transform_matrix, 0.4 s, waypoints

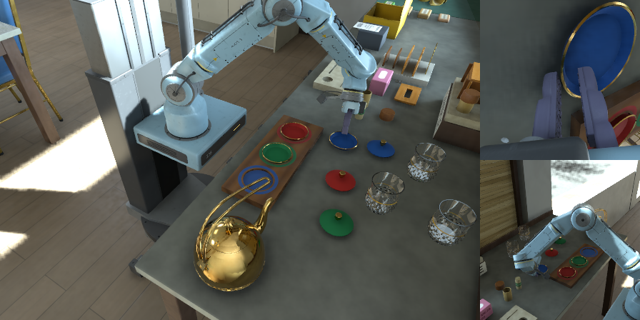R 568 162 17, 14 -52 -84, 22 -81 54, 15. Camera 721 -728 660, -38 63 -68, 85 52 1
matrix: 0.966 0.219 0.138 0.568 0.259 -0.814 -0.520 0.162 -0.001 0.538 -0.843 0.017; gripper: 0.015

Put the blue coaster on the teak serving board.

matrix: 0.966 0.219 0.138 0.568 0.259 -0.814 -0.520 0.163 -0.002 0.538 -0.843 0.017; gripper: 0.001
